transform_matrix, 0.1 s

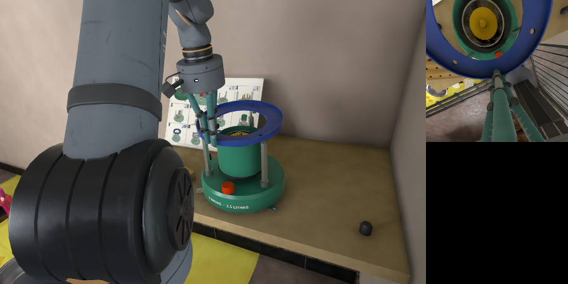R 612 146 231, 6 -1 -100, 30 -95 3, 7. Base. Camera 117 -145 523, 77 45 -46, 45 -89 -11
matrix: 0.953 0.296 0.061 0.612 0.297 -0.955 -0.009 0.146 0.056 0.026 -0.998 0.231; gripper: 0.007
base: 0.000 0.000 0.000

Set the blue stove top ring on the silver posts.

matrix: 0.954 0.297 0.025 0.612 0.298 -0.955 -0.012 0.146 0.021 0.019 -1.000 0.217; gripper: 0.000
